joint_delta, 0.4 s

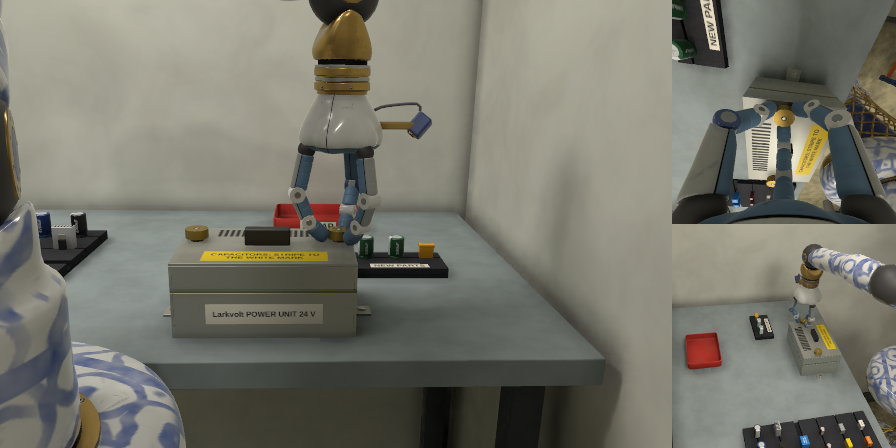R joints -40 52 -82 110 55 71 122, 460 -121 98, -1 -1 -100, -100 8 1, 22, tips 0 -18 147, 16 10 148, -17 10 147. Torso joints 467. Base. Camera -151 -278 274, 93 25 -26, 26 -97 2

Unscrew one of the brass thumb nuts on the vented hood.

R509463532500467472309483t500515492i481488487m521488487 T499 B500500500
